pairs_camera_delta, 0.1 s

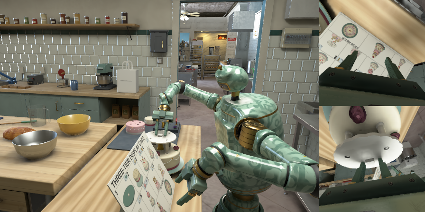R 8 144 1172, -14 89 -43, 98 6 -18, 37. L 73 307 808, -52 71 49, 1 57 -82, 80. Base. Camera 637, 1 -97 -26

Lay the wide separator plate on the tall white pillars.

R: position x=+0 y=-3 z=-1 grip=-1 | L: position x=+0 y=-21 z=-6 | base forward=+0 left=+0 turn_left=+0.0
